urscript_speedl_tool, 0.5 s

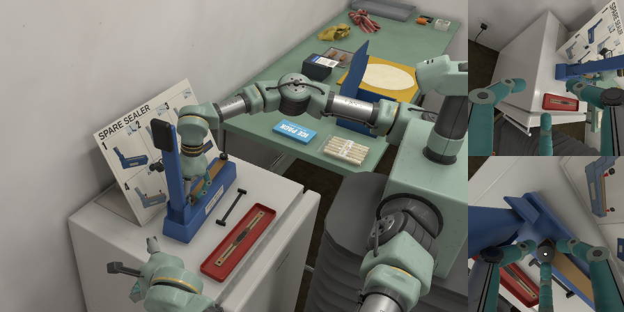R -73 866 970, -3 100 -7, 13 8 99, 33, tips 0 -24 146, 22 13 146, -22 12 147. L -113 746 608, -24 64 73, -26 -76 59, 63, tips 0 40 146, 34 -20 147, -34 -20 147. Base. Camera 968, 4 59 80, 100 -6 0

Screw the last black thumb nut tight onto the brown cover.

speedl(in_tool([0.001, -0.001, 0.004, 0.00, 0.00, 0.00]), a=5) # right
rq_move(239) # right
set_thumb([0.000, 0.019, -0.001]) # right
set_index([-0.007, -0.006, 0.000]) # right
set_middle([0.013, -0.008, 0.000]) # right
speedl(in_tool([0.000, 0.000, 0.000, 0.00, 0.00, 0.00]), a=5) # left
rq_move(141) # left
set_thumb([0.000, 0.000, 0.000]) # left
set_index([0.000, 0.000, 0.000]) # left
set_middle([0.000, 0.000, 0.000]) # left
set_base([0.000, 0.000, 0.000])
